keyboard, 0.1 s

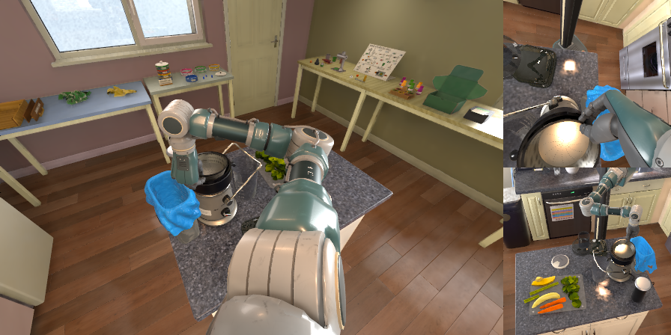R -163 459 457, 5 82 57, -12 57 -81, 0, tips 15 39 124, 24 51 125, 6 53 124, -10 42 56, -22 42 51. Base. Head -74 42. Camera 728, 0 68 74, 100 0 0

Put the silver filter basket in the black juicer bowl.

-
